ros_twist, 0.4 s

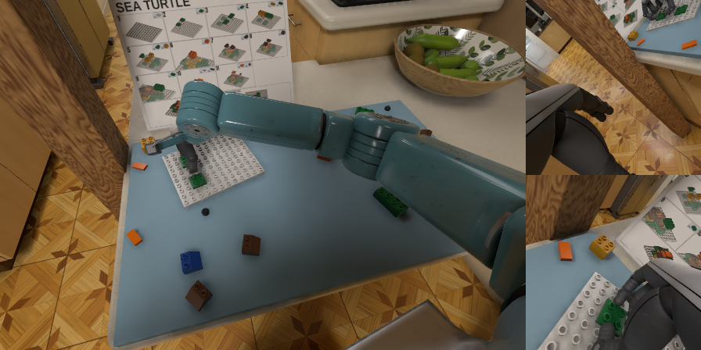R 621 -26 25, -7 12 -99, 99 8 -6, 16, tips 17 25 106, 17 68 107, 6 44 63. L 428 383 138, 1 0 -100, -91 42 0, 96, tips 15 12 123, 21 -106 124, 4 -106 125. Base. Head -24 52. Camera 198 -30 471, 56 -25 -79, -41 -91 0

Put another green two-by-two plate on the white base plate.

right_twist: {linear: {x: 0.007, y: 0.000, z: 0.032}, angular: {x: -0.02, y: -0.08, z: 0.00}}
right_gripper: {position: 0.020}
right_thumb: {thumb_x: 0.001, thumb_y: -0.021, thumb_z: 0.006}
right_index: {index_x: -0.003, index_y: 0.026, index_z: 0.007}
right_middle: {middle_x: 0.000, middle_y: 0.000, middle_z: 0.000}
left_twist: {linear: {x: 0.000, y: 0.000, z: 0.000}, angular: {x: 0.00, y: 0.00, z: 0.00}}
left_gripper: {position: 0.096}
left_thumb: {thumb_x: 0.000, thumb_y: 0.000, thumb_z: 0.000}
left_index: {index_x: 0.000, index_y: 0.000, index_z: 0.000}
left_middle: {middle_x: 0.000, middle_y: 0.000, middle_z: 0.000}
cmd_vel: {linear: {x: 0.000, y: 0.000}, angular: {z: 0.000}}
head: {pan: 0.00, tilt: 0.00}
